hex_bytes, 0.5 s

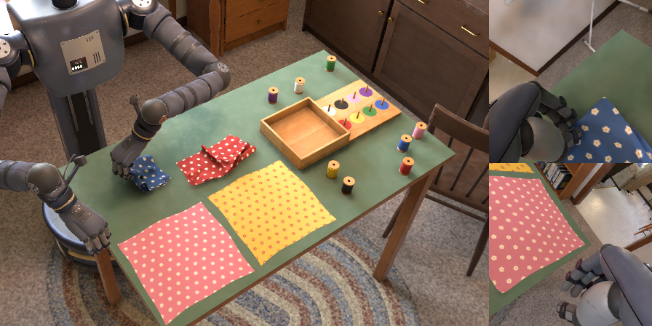R -321 1188 765, 0 100 0, 88 0 -48, 12, tips 15 33 124, 21 60 126, 4 60 126, -13 61 121, -28 63 110. L -291 1249 1053, 3 100 1, 84 -3 54, 0, tips 18 -46 121, 22 -59 126, 4 -57 125, -13 -51 122, -28 -54 109. Base. Camera 1310, 3 75 66, 100 -4 0

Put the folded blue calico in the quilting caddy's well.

800800800800800800DFD8008008008008008008008008008008008008008008007F986A6DA7FA817625FFF800800800800800800800800800800800800800800800800800800
